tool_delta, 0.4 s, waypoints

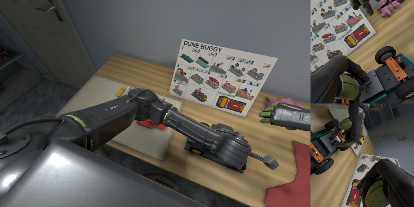R 417 463 245, 0 89 46, -94 -16 31, 0, tips 21 44 80, 17 48 124, 6 43 75, -10 40 66, -22 39 60. L 261 545 188, 4 100 -1, -41 1 -91, 3, tips 15 -37 125, 24 -56 126, 6 -56 126, -10 -43 57, -22 -42 52. Base. Head 22 55. Camera 623, 0 82 58, 100 0 0

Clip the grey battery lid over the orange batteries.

R500500500t500500500i500500500m500500500r500500500l500500500 L500500500500500500512t500506500i500494500m500494500r500501503l500501503 B500500500
